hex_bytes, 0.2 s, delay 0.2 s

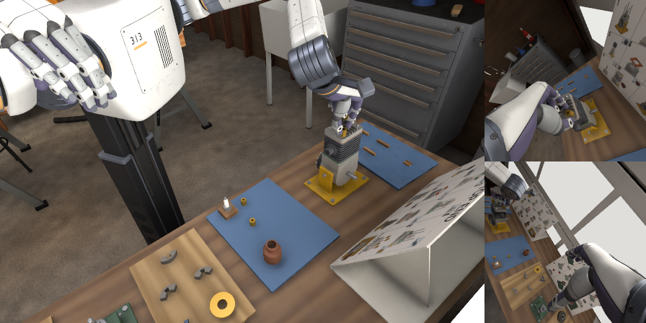R -240 173 363, 0 100 0, 91 0 -41, 96, tips 15 -12 123, 21 106 124, 4 106 125, -13 107 122, -28 104 102. L 190 446 591, 0 100 0, -77 0 -64, 9, tips 16 -30 124, 15 -64 125, 7 -43 74, -10 -41 65, -22 -39 59. Base. Camera 668, -7 67 74, 99 10 0

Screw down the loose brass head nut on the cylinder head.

8008008008008008000008008008008008008008008008008008008008008008007FF800816802802812FDA8027F18008077FE7FC800800800800800800800800800800800800
